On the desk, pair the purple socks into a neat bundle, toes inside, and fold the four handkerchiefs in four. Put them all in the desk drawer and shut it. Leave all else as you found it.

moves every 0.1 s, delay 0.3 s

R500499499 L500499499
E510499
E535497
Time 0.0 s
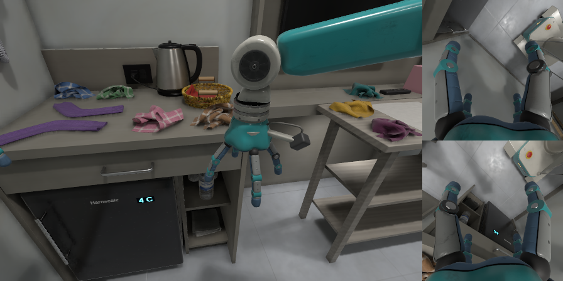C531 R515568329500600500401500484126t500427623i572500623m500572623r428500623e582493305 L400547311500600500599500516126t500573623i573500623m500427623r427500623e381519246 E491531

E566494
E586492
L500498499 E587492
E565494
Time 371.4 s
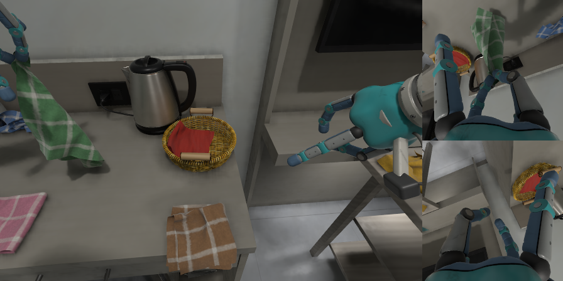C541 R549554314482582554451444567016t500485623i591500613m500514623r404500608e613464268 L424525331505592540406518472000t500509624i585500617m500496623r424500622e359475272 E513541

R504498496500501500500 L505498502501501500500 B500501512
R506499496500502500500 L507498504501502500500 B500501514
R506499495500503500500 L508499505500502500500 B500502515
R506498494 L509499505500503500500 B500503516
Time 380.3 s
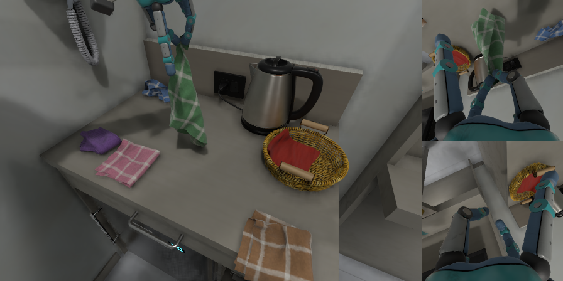C542 R583556276507581558495443582022t500482623i591500613m500517623r404500608e631462247 L484527351524591533404519518000t500509624i585500617m500496623r424500622e406494306 E513541

R483500507504505513500 L497495492496492496500
R482500507504505513500 L499494492497492496500
R481500507504504514500 L499494493497492496500
R481500507504504514500 L498494493497493496500
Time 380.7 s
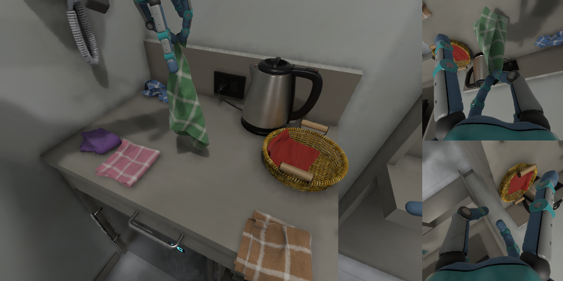C542 R576557280496579562511439578024t500482623i591500613m500518623r404500608e634468241 L483525348526591532403525506000t500509624i585500617m500496623r424500622e404494305 E513541

R481500507504505513500 L498494492497492496500
R481501507504505513500e497519502 L498494492497492496500
R481501507504504513500e496519502 L498494493497492495500
R480500507505504513500e496520502 L498495494497492495500
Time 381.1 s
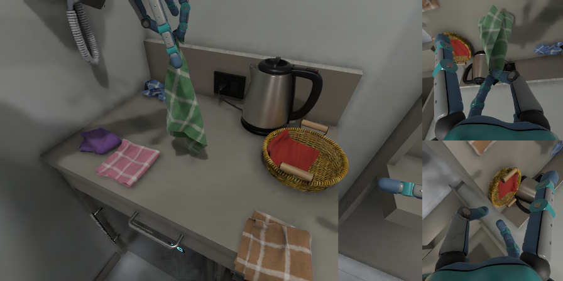C542 R567557283485573567530439574024t500482623i591500613m500518623r404500608e634475241 L482523345528591531405531494000t500509624i585500617m500496623r424500622e403496305 E513541

R480501507505505514500e494522502 L498495493497492496500
R479501507504505514500e494523501 L498495493497492496500
R479501507504504513500e492524501 L498496494497493496500
R479501507504504513500e492525500 L498496494497493497500
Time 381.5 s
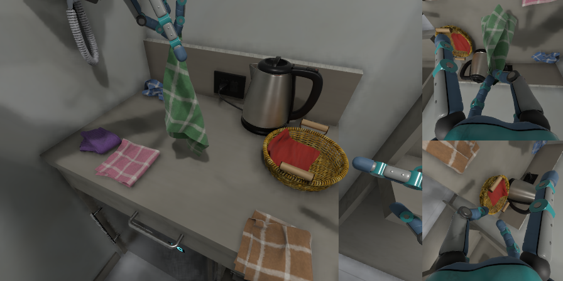C542 R558557287476565572547443567024t500482623i591500613m500518623r404500608e633483242 L482520342531590530409537480000t500509624i585500617m500496623r424500622e401497303 E513541

R479501508503503513500e494526495 L499496494497492497500
R479501508503501514500e495528489 L499496493497492496500
R478501508503499514500e494528486 L498496493497492496500
R477502507503497514500e493527486 L498496494497492497500
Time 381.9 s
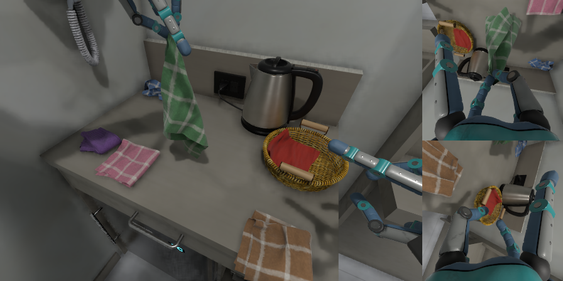C542 R548558290469555577563451560024t500482623i591500613m500518623r404500608e630493243 L481519340532590530414541468000t500509624i585500617m500496623r424500622e400498303 E513541

R476503508503497514500e491529485 L499496495497492497500
R477503508502497514500e489531484 L499497494497492496500
R476502508502497514500e487532483 L499496494497492496500
R475502508503497514500e483534481 L498496494497492497500
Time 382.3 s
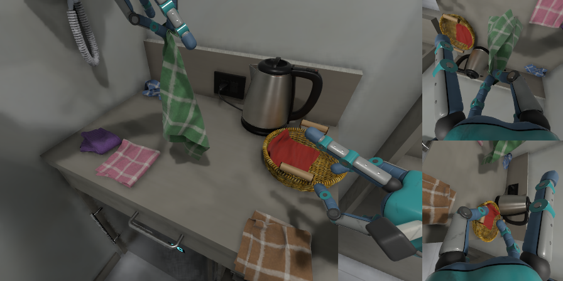C542 R538560294457544579571463560024t500482623i591500613m500518623r404500608e627506237 L481518337533590530422544456000t500509624i585500617m500496623r424500622e400500302 E513541

R474503508503497514500e478536477 L498496495496492497500
R474504508502497514500e472539472 L499497495496492496500
R474504508502497514500e465542468 L499497495497492496500
R474504507503497514500e457541466 L498497495497492497500
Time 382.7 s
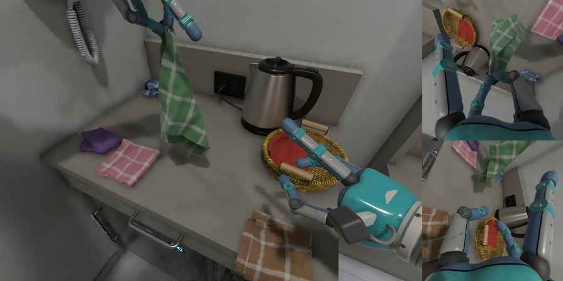C542 R527561298445531578575477562024t500482623i591500613m500518623r404500608e621520230 L480517335534589530430545444000t500509624i585500617m500496623r424500622e399501301 E513541

R475503507503497513500e452536468 L499498495497493497500
R477503507502497511500e450530472 L499498496498493497500
R482503505501498509500 L499498497498494497500
R487501503501499507500 L499498497498496498500
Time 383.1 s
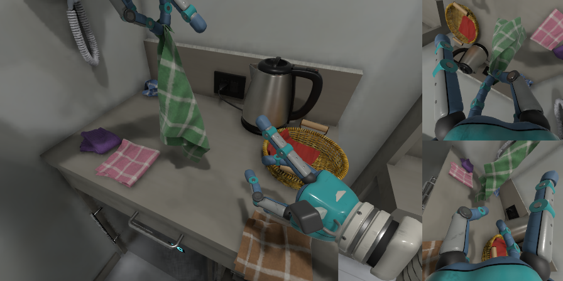C542 R515563302436515576575491565024t500482623i591500613m500518623r404500608e606537217 L479516333535589529440546434000t500509624i585500617m500496623r424500622e399503300 E513541

R493500501
R497500500500500501500
hold
hold
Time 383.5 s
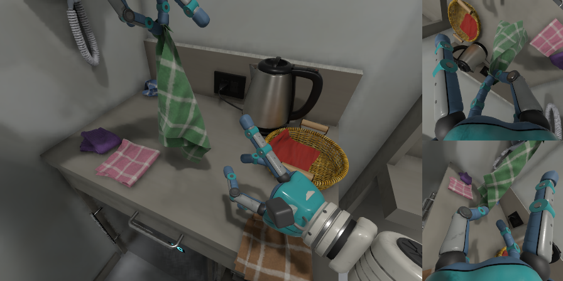C542 R507563304433506574574500567024t500482623i591500613m500518623r404500608e588547208 L479516332536588529447546428000t500509624i585500617m500496623r424500622e399504299 E513541

R500498499
hold
hold
hold
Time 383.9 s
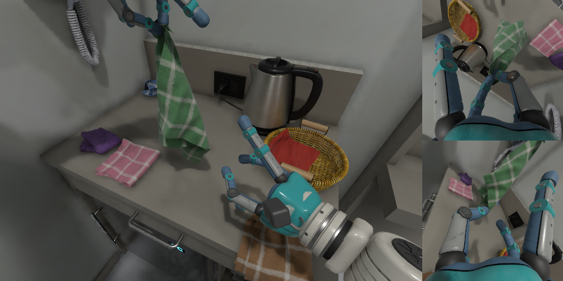C542 R507564304433505574574500567024t500482623i591500613m500518623r404500608e586547208 L479516332536588529447545428000t500509624i585500617m500496623r424500622e399504299 E513541

L500498500499497499500
L500498500498494498500
L499499499496490497500
L499499499495488497500
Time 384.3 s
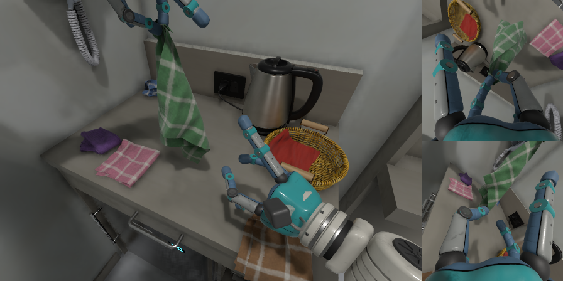C542 R507564304433505574574500567024t500482623i591500613m500518623r404500608e586547208 L479516332536588529448545428000t500509624i585500617m500496623r424500622e399504299 E513541

L499499500494486496500
L499499500494485495500
L499499499494485495500
L499499499494485496500
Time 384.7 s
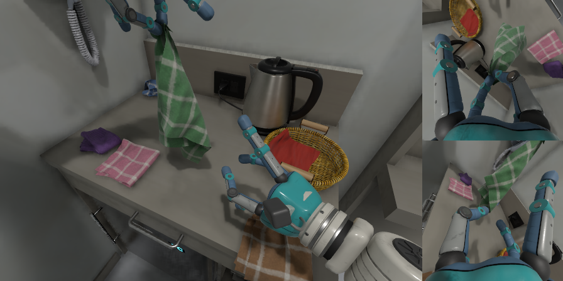C542 R507563304433505574574500567024t500482623i591500613m500518623r404500608e586547208 L479516332536589529462543418000t500509624i585500617m500496623r424500622e400505299 E513541

L500499500494484496500
L500499500494484495500e500500500
L499499499493485495500e496495501
L498499499493485496500
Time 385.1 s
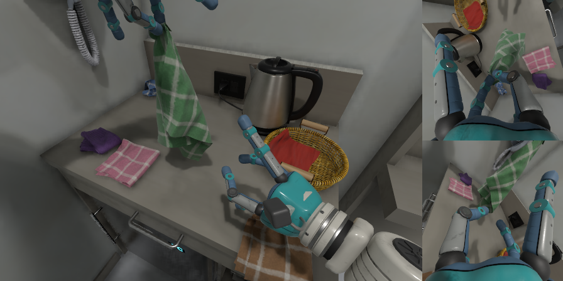C542 R507563304433505574574500567024t500482623i591500613m500518623r404500608e586547208 L478516333535589529485536408000t500509624i585500617m500496623r424500622e401508298 E513541

L499499499494484496500
L500499499494484495500e499498500
L500499499494485495500e495493502
L499498500494485495500
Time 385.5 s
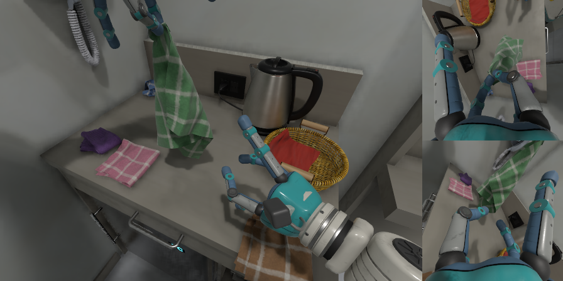C542 R507564304433505574574500567024t500482623i591500613m500518623r404500608e587547208 L478517333534589529511527404000t500509624i585500617m500496623r424500622e401507298 E513541

L499498500494485495500
L500499499493485496500
L500499499493484496500e500498501
L500499499494484496500e495493502
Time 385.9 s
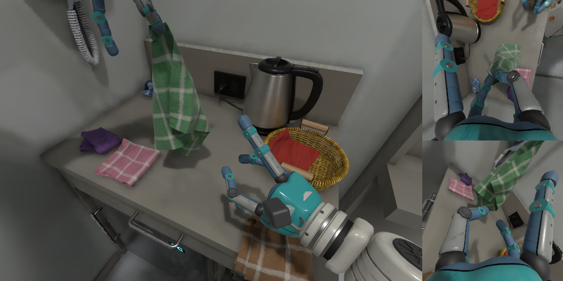C542 R507563304433505574574500567024t500482623i591500613m500518623r404500608e587547208 L478516333535589528535516408000t500509624i585500617m500496623r424500622e401507299 E513541

L499498499494485496500
L500498499494485495500
L500499499494484495500e499499500
L500499499494484496500e495493502
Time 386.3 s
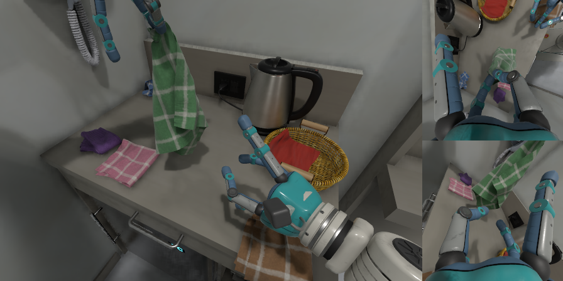C542 R507564304433505574574500567024t500482623i591500613m500518623r404500608e586547208 L478517332533590528557504418000t500509624i585500617m500496623r424500622e401506299 E513541

L499499499494484496500
L499499499494485496500
L500499499494485496500
L500499499494484496500
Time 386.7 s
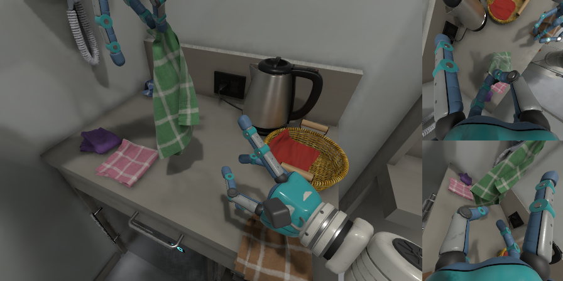C542 R507564304433505574574500567024t500482623i591500613m500518623r404500608e586547208 L478517332533590527575492434000t500509624i585500617m500496623r424500622e401505299 E513541

L500498499495484496500
L500498499495484496500
L500499499494484496500
L500499499494484496500
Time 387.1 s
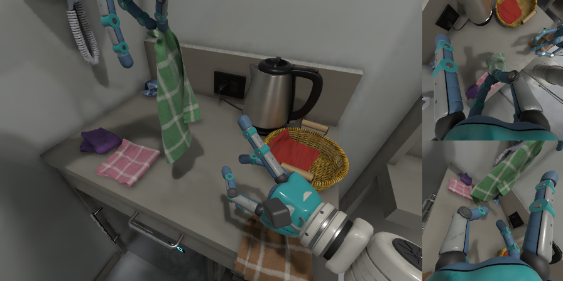C542 R507564304433505574574500567024t500482623i591500613m500518623r404500608e586547208 L478517332532591527588482455000t500509624i585500617m500496623r424500622e402507299 E513541

L500498499494485496500
L500499499494485495500
L499499499495485496500e502503499
L499498499495487497500
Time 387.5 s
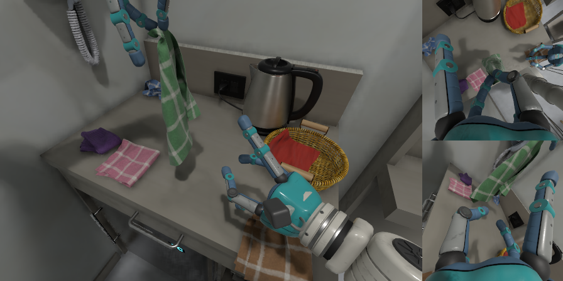C542 R507564304433505574574500567024t500482623i591500613m500518623r404500608e586547208 L478517332532591527594473480000t500509624i585500617m500496623r424500622e405510298 E513541

L500498499496490497500
L500499499497492498500
hold
hold
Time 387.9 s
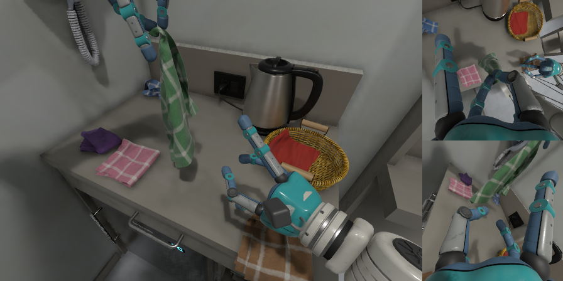C542 R507563304433505574574500567024t500482623i591500613m500518623r404500608e587547208 L478516332532591526594467502000t500509624i585500617m500496623r424500622e406511298 E513541

hold
hold
hold
hold
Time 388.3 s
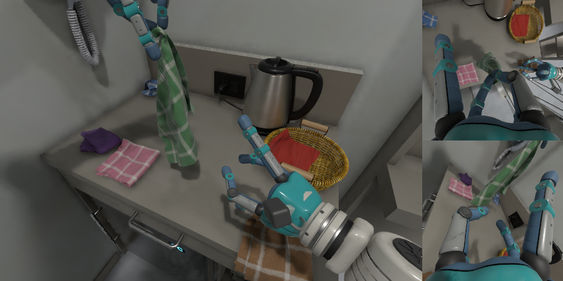C542 R507563304433505574574500567024t500482623i591500613m500518623r404500608e586547208 L478517332531591526594466508000t500509624i585500617m500496623r424500622e407512298 E513541

hold
hold
hold
hold
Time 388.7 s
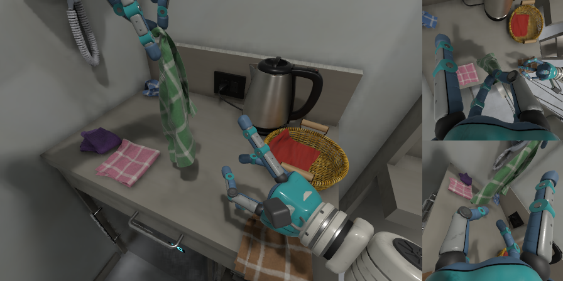C542 R507563304433505574574500567024t500482623i591500613m500518623r404500608e586547208 L478517332531591526594466507000t500509624i585500617m500496623r424500622e407512298 E513541

hold
hold
hold
hold
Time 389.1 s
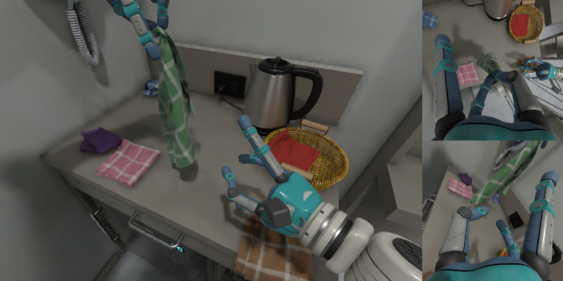C542 R507563304433505574574500567024t500482623i591500613m500518623r404500608e586547208 L478517332531591526594466507000t500509624i585500617m500496623r424500622e407512298 E513541

hold
hold
R500498502 L501499500
R500497504501502500500 L502499501
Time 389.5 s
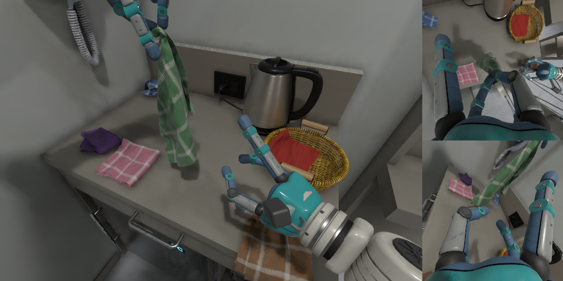C542 R507563304433505574574500567024t500482623i591500613m500518623r404500608e586547208 L478517332531591526594466507000t500509624i585500617m500496623r424500622e407512298 E513541

R499496507501503500500 L502498502
R498496508500503501500 L502498501
R498495510500504501500 L503499502
R499495511501504500500 L504499502
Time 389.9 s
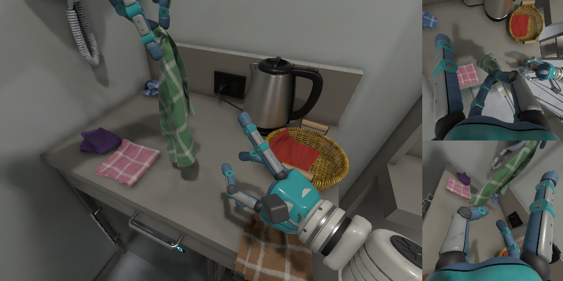C542 R507563306435505576576500565024t500482623i591500613m500518623r404500608e586547208 L478517332531591526594466507000t500509624i585500617m500496623r424500622e407512298 E513541

R498495511501504500500 L504499502
R498495511501504500500 L504499502
R498495511501504500500 L504498503
R499495511501505501500 L504498503
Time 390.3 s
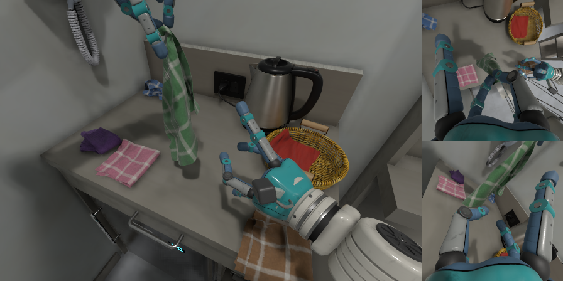C542 R506561310439504579579500561024t500482623i591500613m500518623r404500608e582548210 L480517333531591526594466507000t500509624i585500617m500496623r424500622e409512299 E513541

R499495511501505501500 L503499502
R498495511500504500500 L503499502
R498495511500504500500 L504498502
R498495511501504501500 L504499503
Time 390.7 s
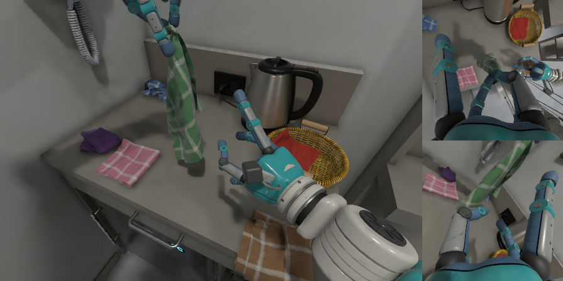C542 R506560316444502583583500556024t500482623i591500613m500518623r404500608e576549211 L481517335531591526594466507000t500509624i585500617m500496623r424500622e410511299 E513541

R498495511501504501500 L503499503
R498495511501504500500 L503498502
R499495510501504500500 L504498501
R499495509500504500500 L504499502
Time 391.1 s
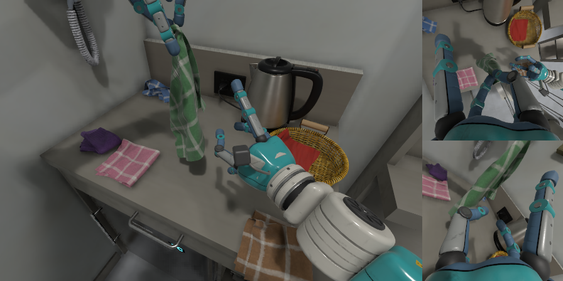C542 R505558321449501586586500551024t500482623i591500613m500518623r404500608e570550213 L483517336531592526594466507000t500509624i585500617m500496623r424500622e412511300 E513541

R499496507500503500500
R499497505501502500500 L502499501
R500498502
hold
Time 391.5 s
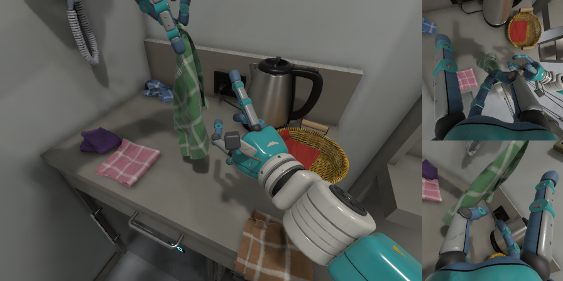C542 R504556326455500589589500545024t500482623i591500613m500518623r404500608e564550214 L485517337531591526594466507000t500509624i585500617m500496623r424500622e413510301 E513541

hold
hold
hold
hold
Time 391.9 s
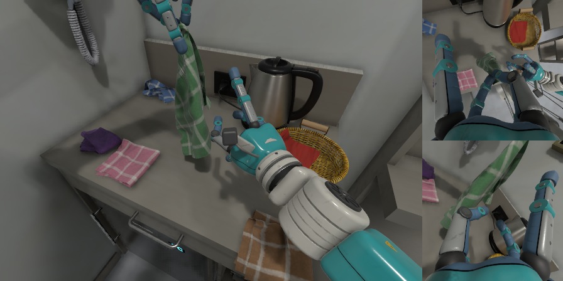C542 R504556327456500590590499544024t500482623i591500613m500518623r404500608e561549215 L485517338531591526594466507000t500509624i585500617m500496623r424500622e414510301 E513541

hold
hold
R499499501500499500500t500498500m500502500
R498498503500497500500
R496498505500495500500t500498500
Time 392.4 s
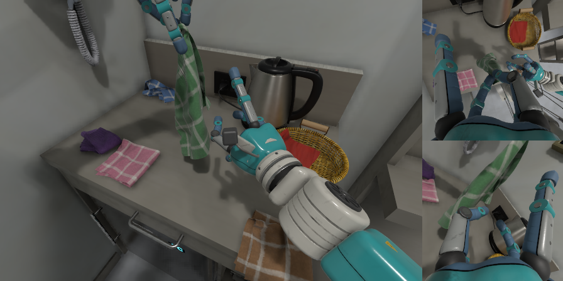C542 R504556327456500590590500544024t500482623i591500613m500518623r404500608e562549215 L485517338531591526594466507000t500509624i585500617m500496623r424500622e414510301 E513541

R495498506500494500500
R495498507499493501500
R494498507500492501500
R494498508500491500500
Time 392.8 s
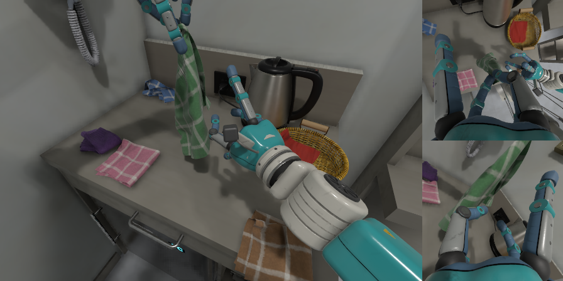C542 R503556328452500588588500548027t500480623i591500613m500520623r404500608e564549218 L485517338531591526594466507000t500509624i585500617m500496623r424500622e414510301 E513541

R494498508500492500500
R494498507500493500500
R494499507500493500500
R494499507
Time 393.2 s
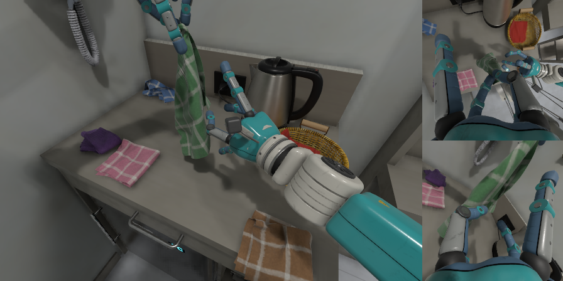C542 R500555332441500580580500559028t500479623i591500613m500520623r404500608e570546227 L485517338531591526594466507000t500509624i585500617m500496623r424500622e414510301 E513541

R493498507
R493498506
R494498506
R495499507
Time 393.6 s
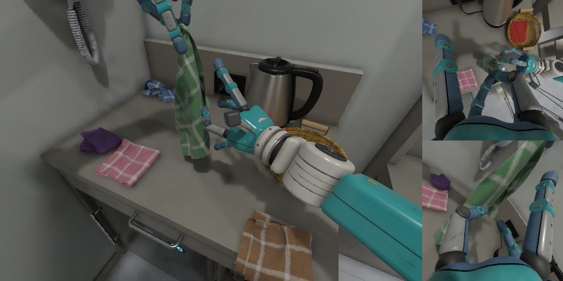C542 R497556335435500576576501565028t500479623i591500613m500520623r404500608e571544233 L485517338531591526594466507000t500509624i585500617m500496623r424500622e414510301 E513541

R497499507
R498498505
R499498504
hold
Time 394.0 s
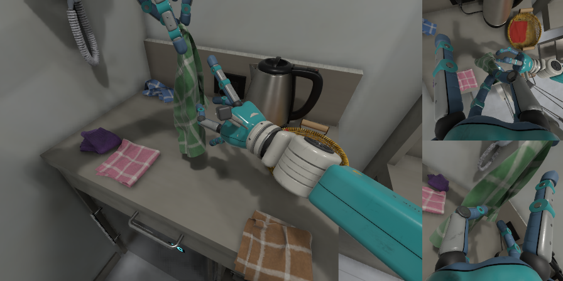C542 R495556339435500576576500565028t500479623i591500613m500520623r404500608e567543236 L485517338531591526594466507000t500509624i585500617m500496623r424500622e414510301 E513541

hold
hold
hold
hold
hold
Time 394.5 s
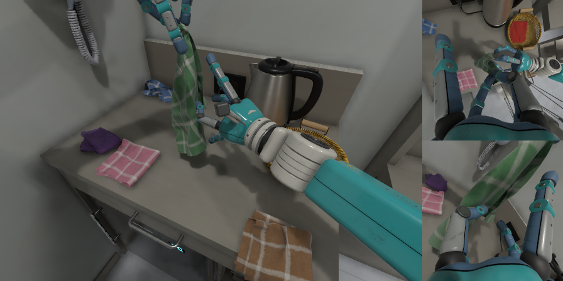C542 R495555340435500576576500565028t500479623i591500613m500520623r404500608e566542238 L485517338531591526594466507000t500509624i585500617m500496623r424500622e414510301 E513541

hold
hold
hold
hold
R499499499e507497504
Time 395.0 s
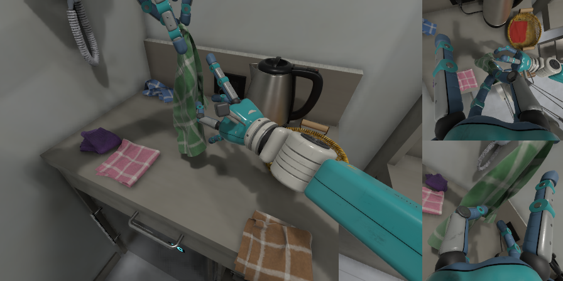C542 R495556340435500576576500565028t500479623i591500613m500520623r404500608e566542238 L485517338531591526594466507000t500509624i585500617m500496623r424500622e414510301 E513541

Re510496506
hold
Re506498504
hold
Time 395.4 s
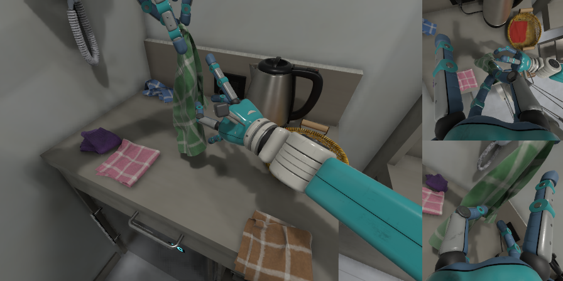C542 R495556340435500576576500565028t500479623i591500613m500520623r404500608e567542239 L485517338531591526594466507000t500509624i585500617m500496623r424500622e414510301 E513541

hold
R499498499499499500500e506496504
Re508495506
R500499499500500500500e506496505
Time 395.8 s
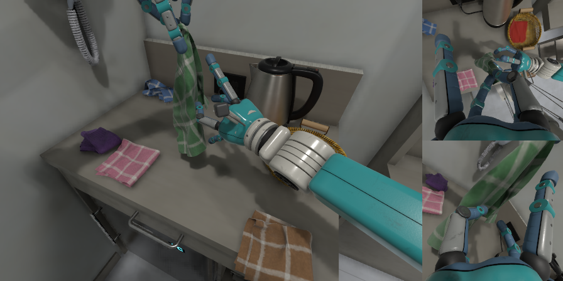C542 R495556340435500576576500565028t500479623i591500613m500520623r404500608e570540241 L485517338531591526594466507000t500509624i585500617m500496623r424500622e414510301 E513541

Re504497504
hold
Re505497504
hold
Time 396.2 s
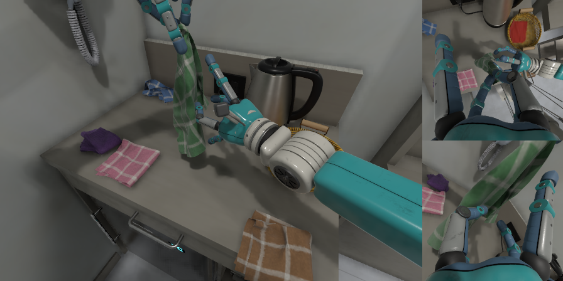C542 R495556340435500576576501565028t500479623i591500613m500520623r404500608e572539243 L485517338531591526594466507000t500509624i585500617m500496623r424500622e414510301 E513541

R500498499e506496506
Re507494508
hold
Re507493509
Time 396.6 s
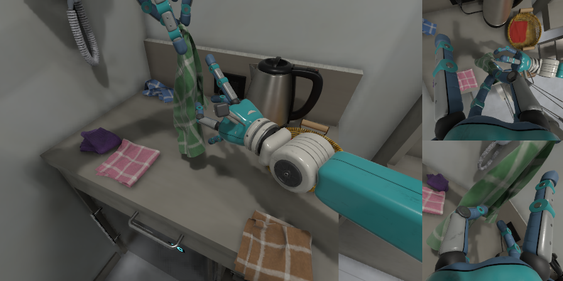C542 R495556340435500576576501565028t500479623i591500613m500520623r404500608e574538244 L485517338531591526594466507000t500509624i585500617m500496623r424500622e414510301 E513541

R499498499500499500500e509490512
Re508489513
Rt500504500i505500495m500496500e507489512
R499499499500502500500t500505500e502496506
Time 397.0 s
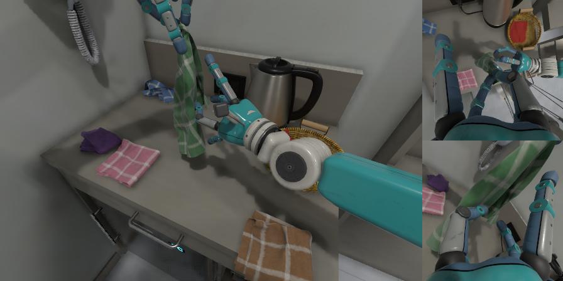C542 R495556340435500576576500565028t500479623i591500613m500520623r404500608e577535247 L485517338531591526594466507000t500509624i585500617m500496623r424500622e414510301 E513541

R499499500500503500500t500505500m500495500e496504497
R498499500500504500500t500503499i504500496m500496499e490510490
R498499500500506500500t500506497i502500498m500491496r502500502e486512486
R497499500500507500500t500502499i504500496m500498499r501500500
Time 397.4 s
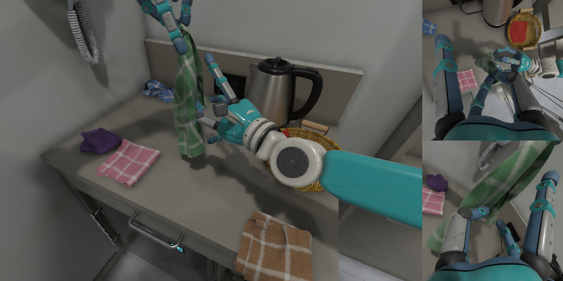C542 R494556340436500577577500564021t500483623i592500612m500517623r404500608e579532252 L485517338531591526594466507000t500509624i585500617m500496623r424500622e414510301 E513541

R497499500500507500500t500504499i503500497m500495498r501500501
R498499501501507500500t500505498i501500500m500493497r504500503
R498499501501507500500i497500502r505500504
R498499501500507500500t500496502i503500497m500505503r497500497
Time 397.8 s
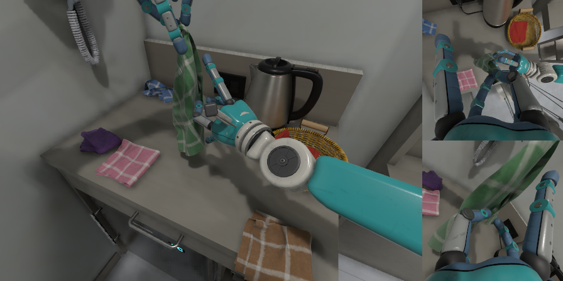C542 R494556341443500582582501557011t500488622i592500613m500512621r405500610e573537246 L485517338531591526594466507000t500509624i585500617m500496623r424500622e414510301 E513541

R498499500500507500500i505500495
R499499499500505500500i506500495
R499499500500504500500
hold
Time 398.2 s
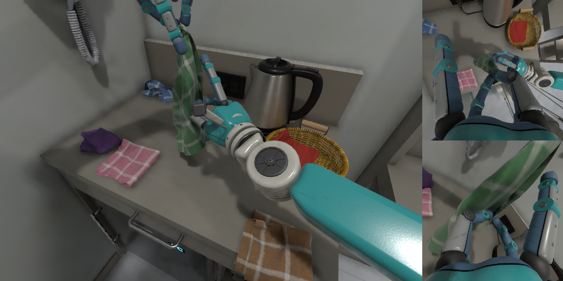C542 R493556342452500588588500548007t500489621i591500613m500509621r407500612e565541241 L485517338531591526594466507000t500509624i585500617m500496623r424500622e414510301 E513541

hold
hold
hold
hold
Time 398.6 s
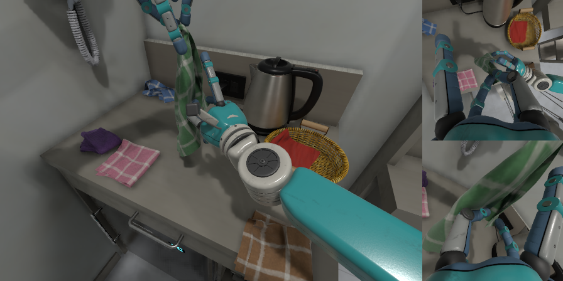C542 R493556342456500590590500544016t500486623i596500608m500514623r404500608e561542238 L485517338531591526594466507000t500509624i585500617m500496623r424500622e414510301 E513541

hold
hold
hold
Rt500505500m500495500
